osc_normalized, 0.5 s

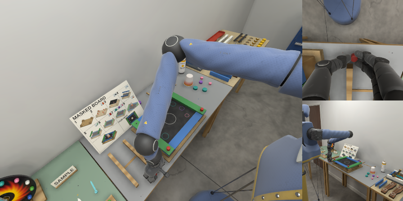R 530 80 912, 0 0 -100, 19 98 0, 8, tips 0 -15 176, 15 15 178, -15 16 177. Base. Camera 375 257 1773, 41 -53 -74, -83 -55 -7

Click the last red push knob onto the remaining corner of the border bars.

[0.158, -0.113, 0.556, 0.000, 0.000, 0.000, 1.00, 0.000, 0.010, -0.003, 0.000, -0.008, -0.002, 0.000, -0.007, 0.002, 0.000, 0.000, 0.000]
